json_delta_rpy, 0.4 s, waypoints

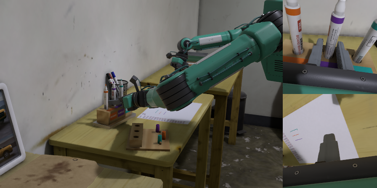R 658 -114 102, 0 43 -90, 0 -90 -43, 0. L 712 328 88, 97 8 -25, 8 -100 0, 26. Camera -248 1451 550, 56 -78 -28, -81 -59 2

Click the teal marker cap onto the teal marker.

{"right": {"position": {"x": -0.4, "y": -0.1, "z": 0.4}, "rotation": {"roll": 0.1, "pitch": 0.0, "yaw": 0.0}}, "left": {"position": {"x": -143.5, "y": 32.1, "z": 17.8}, "rotation": {"roll": -1.9, "pitch": 23.4, "yaw": -0.3}}}
